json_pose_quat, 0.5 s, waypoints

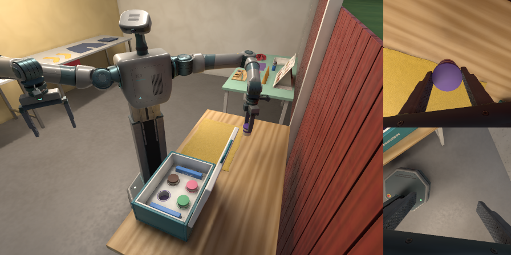R 329 -481 457, 0 0 -100, 0 -100 0, 128. L 438 493 217, 0 1 -100, 93 -35 0, 58. Base. Camera 1242 -291 974, -73 36 -58, 45 89 -1
{"right": {"position": [0.329, -0.481, 0.457], "rotation": [0.000, -1.000, 0.000, 0.000], "gripper": 0.128}, "left": {"position": [0.438, 0.493, 0.217], "rotation": [0.004, -0.823, -0.568, -0.002], "gripper": 0.058}, "base": [0.000, 0.000, 0.000]}

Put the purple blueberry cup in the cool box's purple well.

{"right": {"position": [0.329, -0.481, 0.456], "rotation": [0.001, -1.000, 0.000, 0.000]}, "left": {"position": [0.478, 0.285, 0.228], "rotation": [0.001, -0.823, -0.568, -0.001], "gripper": 0.048}}
